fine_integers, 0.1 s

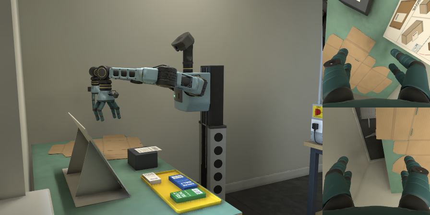R 617 -262 223, 0 -9 -100, 0 100 -9, 112, tips 19 -66 131, 19 66 131, -19 66 131, -19 -66 131. L 564 291 222, 1 3 -100, 81 59 3, 87, tips 19 37 131, 19 -66 131, -19 -66 131, -19 37 131. Base. Camera 590 1737 456, -20 -97 -13, -98 21 -1
61685,-26219,22260,-64,31365,-1382,11170,1858,-6588,13114,1857,6573,13120,-1857,6572,13120,-1857,-6572,13120,56440,29111,22197,-14249,-27912,-535,8692,1856,3704,13109,1857,-6608,13104,-1857,-6608,13104,-1857,3709,13095,0,0,0

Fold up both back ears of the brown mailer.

61685,-26220,22272,-64,31365,-1370,11170,1858,-6583,13117,1857,6567,13123,-1857,6567,13123,-1857,-6567,13123,58728,27670,22291,-7428,-30488,-991,8699,1856,3709,13104,1857,-6608,13104,-1857,-6608,13104,-1857,3682,13064,-23,0,2
